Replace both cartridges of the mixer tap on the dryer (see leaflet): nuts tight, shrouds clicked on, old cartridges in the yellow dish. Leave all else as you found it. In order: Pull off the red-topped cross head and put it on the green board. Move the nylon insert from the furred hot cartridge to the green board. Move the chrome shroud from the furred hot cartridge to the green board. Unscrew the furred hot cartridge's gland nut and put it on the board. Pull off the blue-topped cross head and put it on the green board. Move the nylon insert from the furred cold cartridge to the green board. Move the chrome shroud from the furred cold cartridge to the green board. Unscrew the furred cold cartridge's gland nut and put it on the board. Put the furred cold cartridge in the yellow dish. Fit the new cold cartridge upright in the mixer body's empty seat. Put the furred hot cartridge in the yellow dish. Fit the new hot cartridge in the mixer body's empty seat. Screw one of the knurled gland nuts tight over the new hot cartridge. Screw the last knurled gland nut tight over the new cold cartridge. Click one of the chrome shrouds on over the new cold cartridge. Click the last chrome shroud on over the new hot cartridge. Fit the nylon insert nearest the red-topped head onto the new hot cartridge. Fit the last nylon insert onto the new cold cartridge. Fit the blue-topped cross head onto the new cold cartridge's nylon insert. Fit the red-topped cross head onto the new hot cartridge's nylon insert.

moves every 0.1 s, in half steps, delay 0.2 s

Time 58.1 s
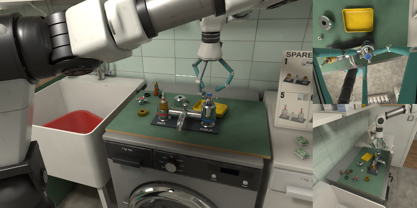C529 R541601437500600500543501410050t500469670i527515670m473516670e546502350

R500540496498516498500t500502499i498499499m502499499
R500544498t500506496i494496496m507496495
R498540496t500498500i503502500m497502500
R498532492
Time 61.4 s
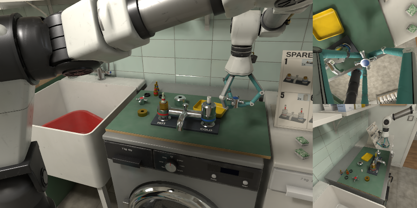C529 R564611415499600500513500401020t500485667i515508667m486508667e543500336

R555590449500526498500e514546503
R538596464500522498500
R526592476500518498500
R511574489
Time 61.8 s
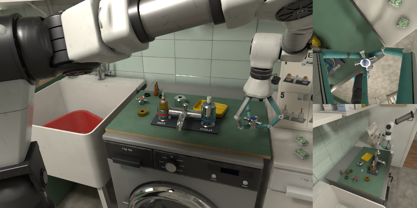C529 R575627405500600500495500400020t500485667i515509667m486508667e544506335

R502552496
R498528498
hold
hold
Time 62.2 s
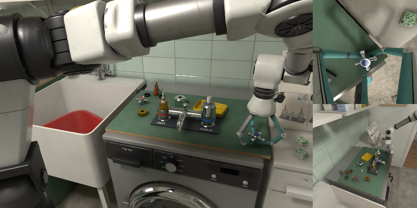C529 R577638404500600500491500400020t500485667i515509667m486508667e546511338

hold
R496498502500502500500t500503499i497498498m504498498
R496496502t500499500i499500500m501500500
Ri501500500m499500500
R498496504t500498500i501501500m498501500
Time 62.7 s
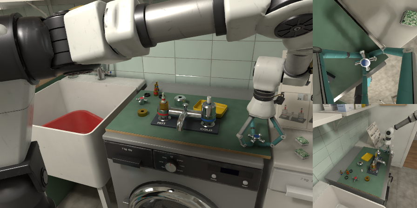C529 R577638404500600500490500400020t500484667i515509667m486508667e546511338

R498496506t500498500i502501500m498501500
R498498508t500497500i502501500m498501500
R499498512t500492500i507504500m493504500
R499494512t500490500i509505500m491505499
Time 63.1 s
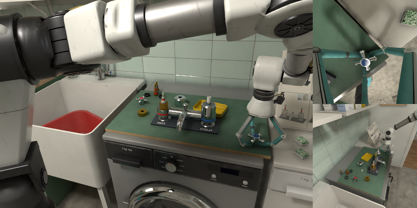C529 R577638404500600500490500400025t500482667i517510667m484509668e546511338

R499478510t500492500i507504500
R498458504m496502500
R494436502e493486484
R488418507
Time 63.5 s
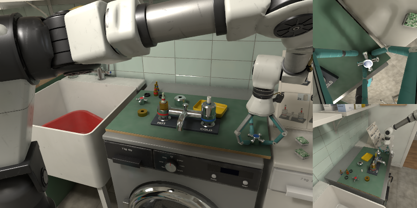C529 R577637406500600500490500400045t500471667i525515667m475514667e546510339

R475408518
R458406531
R439412546500502500500
R426422556e499476520
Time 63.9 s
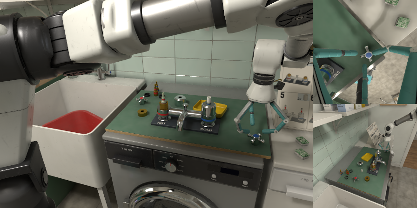C529 R575623408500600500490500400046t500471667i526515667m474514668e543503335

R418434563500504502500e504488530
R414444567
R411456571
R409466571500502500500
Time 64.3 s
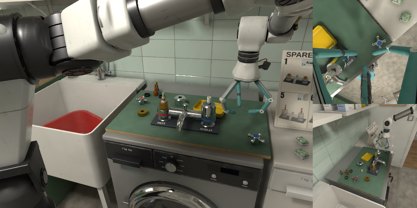C529 R562609418500600500488500401046t500471667i526515667m474514668e543498338

R418480565
R431490554500502500500
R452504537
R469514520
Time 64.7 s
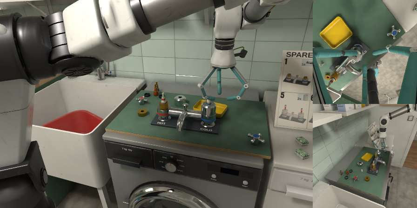C529 R547604430501600500487500401046t500471667i526515667m474514668e544497347

R485512509
R492506502
hold
hold
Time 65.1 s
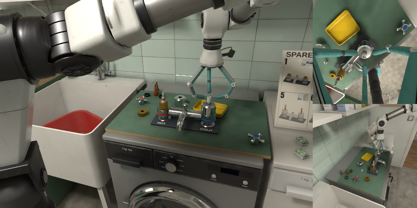C529 R542606434500600500487500401046t500471667i526515667m474514668e545498351

hold
R500510500t500502500i498499500m503499500e505516508
R500522500t500505500i496498500m505498500
R498522502
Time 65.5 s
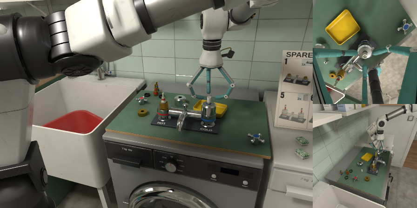C529 R542607434500600500487500401045t500471667i525515667m475514668e545499351

Rt500505500i496498500m504497500
Rt500505500i496498500m504497500
Rt500505500i496498500m504497500
Rt500505500i496498500m504498500
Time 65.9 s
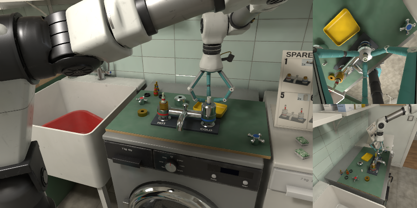C529 R542610434500600500487500401032t500478667i520512667m481511667e546500352

Rt500505500i496497500m504498500
Rt500505500i496497500m504498500
Rt500505500i496498500m504498500
Rt500505500i496498500m504498500
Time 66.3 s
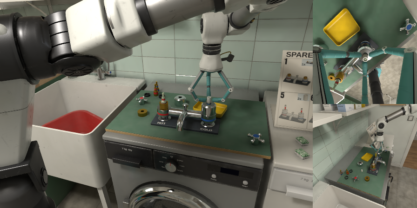C529 R542610434500600500487500401020t500485667i515509667m486508667e546500352

Rt500505500i496498500m504498500
Rt500505500i496498500m504498500
Rt500500501i500500501m501500500
R498498498t500502498i497498498m503498498
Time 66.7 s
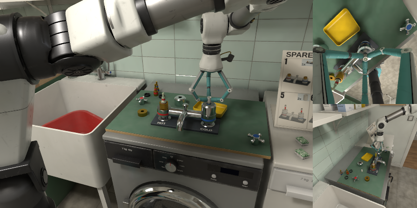C529 R542610434500600500487500401011t500490668i511507668m490506668e546500352

Rt500503497i495497497m505497497
hold
Rt500504498
R498498498
hold
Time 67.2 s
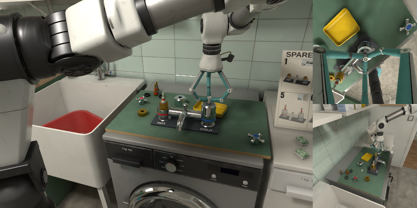C529 R542610434500600500487500401010t500491667i511507667m490506667e546500352

hold
R498482498
R500466498
R506460500
R516468503
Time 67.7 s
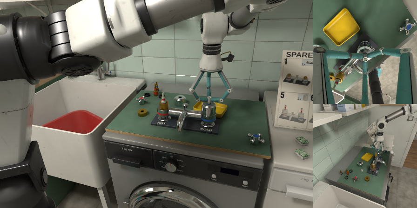C529 R542609434500600500487500401010t500491667i511507667m490506667e545499351

R538484508
R559502516
R581522521500502500500
R595538524e516542539
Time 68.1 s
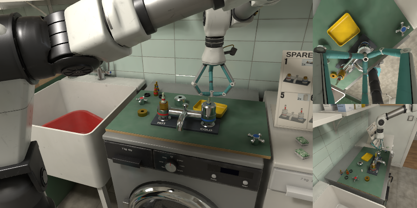C529 R547604435500600500487500401010t500491667i511507667m490506667e545499351

R601554524500502500500e517552547
R597566524
R587580521
R573590519
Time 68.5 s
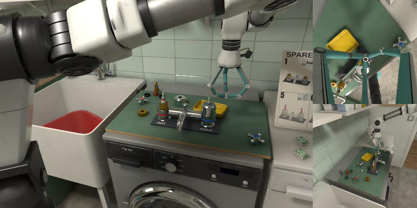C529 R563612440499600500486500401010t500491667i511507667m490506667e548507358

R551596513
R532592508
R514574503
R504554500
